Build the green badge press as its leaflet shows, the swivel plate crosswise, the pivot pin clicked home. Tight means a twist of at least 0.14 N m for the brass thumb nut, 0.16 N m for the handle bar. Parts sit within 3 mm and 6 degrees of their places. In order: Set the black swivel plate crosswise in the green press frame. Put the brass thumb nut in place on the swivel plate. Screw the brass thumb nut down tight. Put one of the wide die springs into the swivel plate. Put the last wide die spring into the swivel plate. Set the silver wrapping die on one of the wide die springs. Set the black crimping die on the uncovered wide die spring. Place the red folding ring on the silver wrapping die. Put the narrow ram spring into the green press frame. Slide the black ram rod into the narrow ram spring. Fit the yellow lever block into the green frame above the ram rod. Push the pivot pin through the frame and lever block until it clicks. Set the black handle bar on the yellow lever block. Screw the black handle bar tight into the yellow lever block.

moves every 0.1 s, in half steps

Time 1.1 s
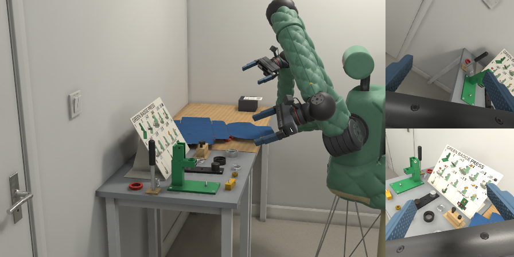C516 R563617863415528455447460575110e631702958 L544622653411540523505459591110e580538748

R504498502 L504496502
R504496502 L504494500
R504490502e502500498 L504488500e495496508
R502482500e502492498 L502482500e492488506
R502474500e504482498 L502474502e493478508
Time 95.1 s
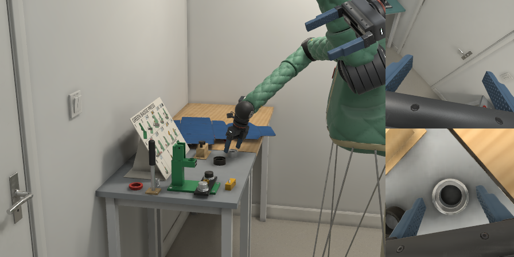C516 R541705854476594523569500572080e644593906 L562538536409540496478459589110e569454636

R500526500
R498520500
R500510498
hold
hold
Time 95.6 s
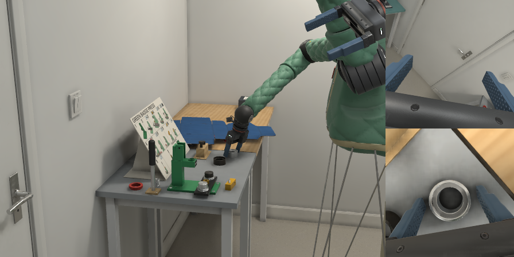C516 R541710855476594523569500572080e643595905 L562538536409540496478459589110e569454636

R502496498498500500460
R500496498498500500460
R500496500500500500460
R502498500502500500460
R502498498500500500490
R502498498500500500490
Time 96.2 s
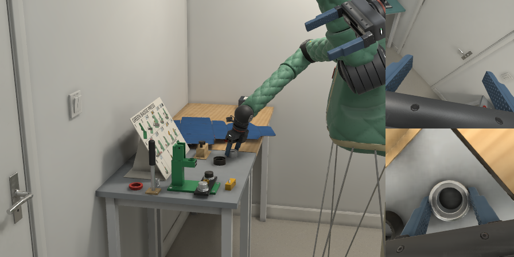C516 R541710855476594522569500573058e643595905 L562538536409540496478459589110e569454636

R502498498500500500490
hold
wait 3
R502478498
R502458494
R497450482500496500500
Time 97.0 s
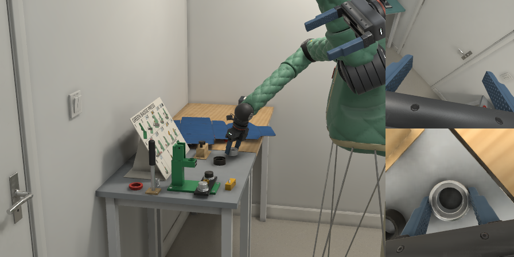C516 R541707854476595522569501572058e644594905 L562538536409540496478460589110e569454636

R490454465500492500500
R480466437502488500500e456504495
R472478412502484500500e431512490
R467486394500480500500e417520483
R467486386500478500500e413524480
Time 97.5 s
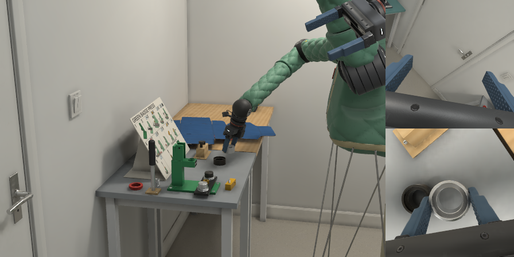C516 R535700837474594519560500580058e633595904 L562538536409540496478459589110e569454636

R467486384500478500500e408524476
R468484382500478500500e404526470
R469482386500478500500e406524466
R467484384498478502500e401522460
R467486386498478502500e403522456
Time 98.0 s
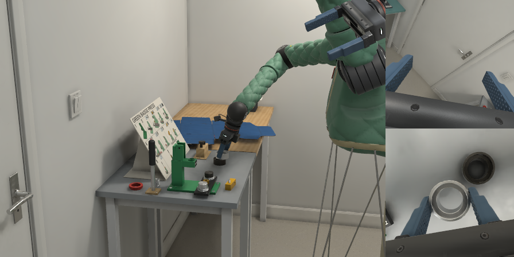C516 R527697811471595515544500590058e610601897 L562538536409540496478459589110e570454636

R467484384500476500500e399520450
R466484382500476500500e398520444
R469486386500478500500e402520440
R469486388500480500500e406518438
R469484390500478500500e408514434
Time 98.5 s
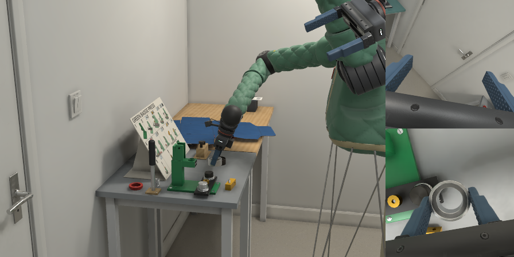C516 R516694778468595508524500597058e585606883 L562538535409540496478459589110e570454636

R469486386498478500500e409512430
R469488384498478500500e411514423
R467490386500478502500e415514419
R469494392500478502500e423512421
R476500407498482500500e437512430
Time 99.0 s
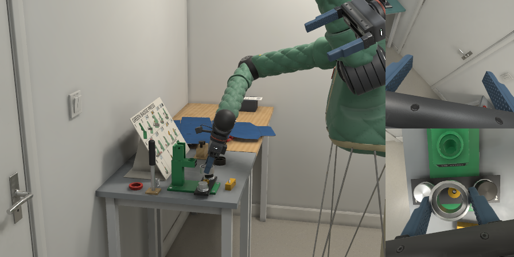C516 R508692752467594502506500600058e563608864 L562538535409540496478459589110e570454636

R481508429498486500500
R489518461
R497526482500496502500
R502518496
R502506500
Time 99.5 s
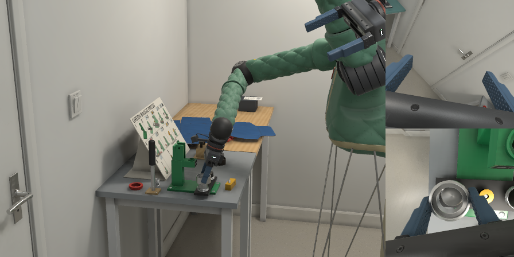C516 R504697738467594499497500600058e557613855 L562538535409540496478459589110e570454637

hold
hold
R502496502
hold
R502496504
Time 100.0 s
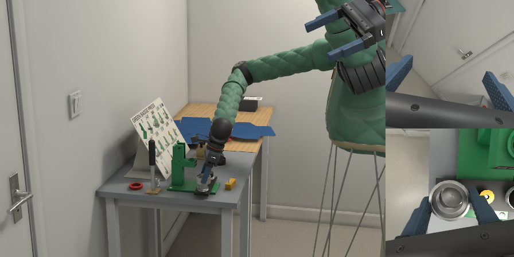C516 R504697738467594499497500600058e557613855 L562538535409540496478459589110e570454636

R504496506
R504496506
hold
hold
R500498500
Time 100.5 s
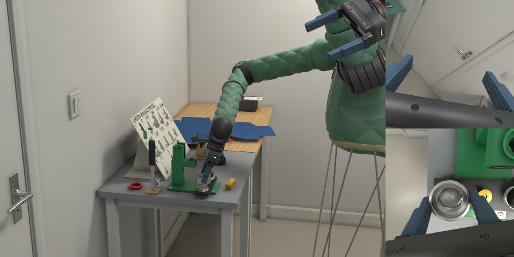C516 R504697739467594499497500600058e557613856 L562538535409540496478459589110e570454636

R496500500498500498500
R498504502
R500508502
R504512502
R504514500
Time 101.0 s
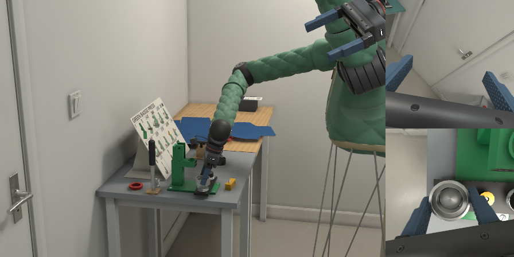C516 R504699739468595498497501600058e557614856 L562538535409540496478459589110e570454637

R502514500
R502512500e496504492
R502506502
hold
hold
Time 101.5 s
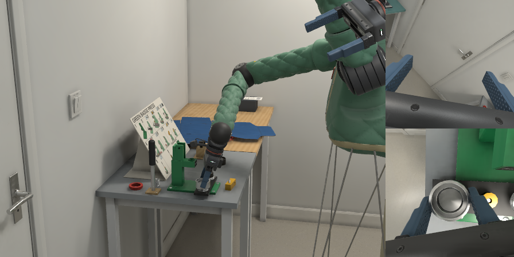C516 R504702738468595498497501600058e557615855 L562538535409540496478459589110e570454636

hold
hold
R504500502
hold
hold
R502500500500500500514
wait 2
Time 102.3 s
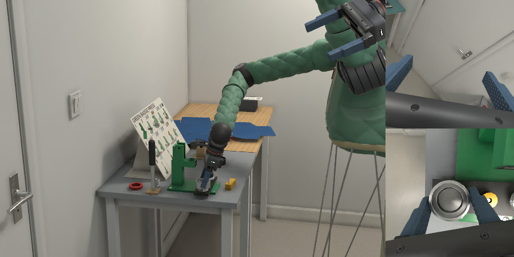C516 R504702738467595498497501600069e557615855 L562538535409540496478459589110e570454636

hold
R502498502
hold
R504486502
R508468501
R510454505
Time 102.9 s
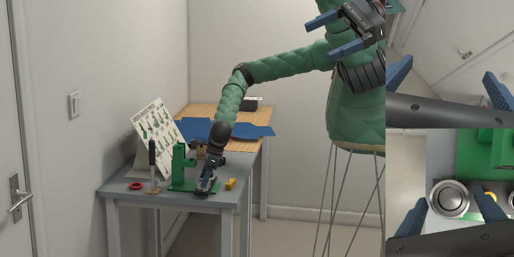C516 R504700738467595498497501600072e557614855 L562538535409540496478459589110e570454636

R513450513500502500500
R514456535500506500509e514472527
R518468561500510500500e531472546
R522478589500514500500e550476561
R527480605500518500500e567482572
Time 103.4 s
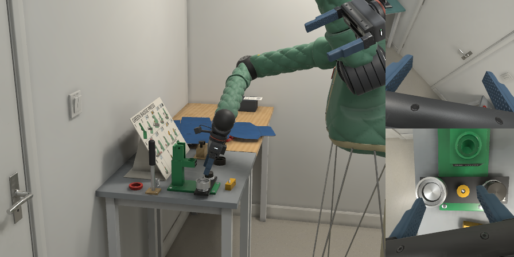C516 R507691747467595500502501600081e564607866 L562538535409540496478459589110e570454636

R527480612500520500500e575482573
R529482616500520500500e581478573
R529488612500518500500e580476567
R527494616502520500500e584478565
R527500612502520500500e584484557
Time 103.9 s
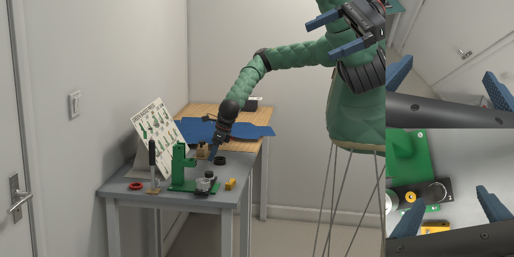C516 R515687779468594506521501598081e586601884 L562538535409540496478459589110e570454636

R527504616502520500500e588486553
R527510614500520500500e587484549
R527516612500520500500e585486543
R527520612500520500500e583488537
R527520609500518500500e578492529
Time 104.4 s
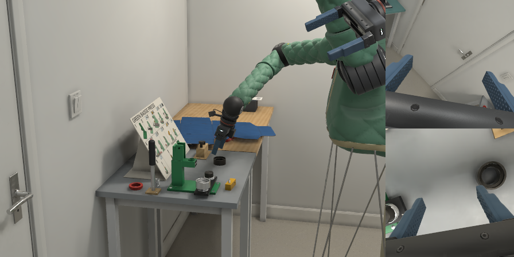C516 R522691809469594512538501592081e610597897 L562538535409540496478459589110e570454636

R524526599502516500500e568496524
R517532579502514500500e545498515
R507538550500508500500
R502542528500504500500
R501536510
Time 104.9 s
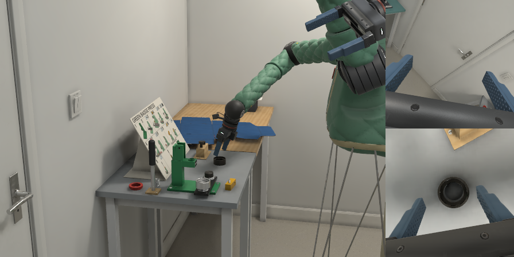C516 R525699826471595515547501588081e622597901 L562538536409540496478459589110e570454636

hold
R500500500
hold
hold
hold
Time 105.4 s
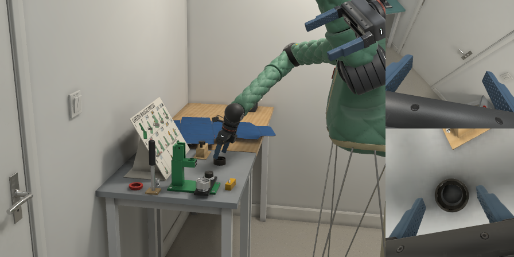C516 R525702827471594515547500588081e622598901 L562538536409540496478459589110e570454636

hold
R500496494
hold
hold
hold
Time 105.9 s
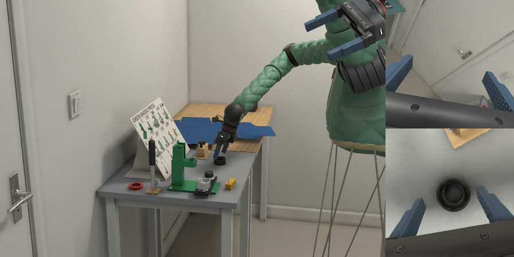C516 R525702827471595515547500588081e621599901 L562538536409540496478459589110e570454636

R504506502500502500500
R506516504
R504524504
R500528502
R498526502
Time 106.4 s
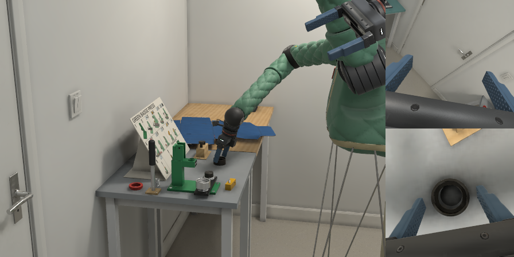C516 R525708828471595515548500588081e621601900 L562538536409540496478459589110e570454636

R498522502e484508493
hold
R500500498
hold
R502498498502500500460
R502498498502500500460
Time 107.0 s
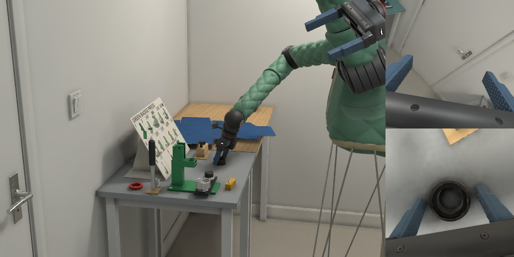C516 R525710828471594516548500588079e620602899 L562538536409540496478459589110e570454636

R502498498500500500460
R502496500500500500460
R502496500500500500490
R502496498500500502490
R502496498500500502490
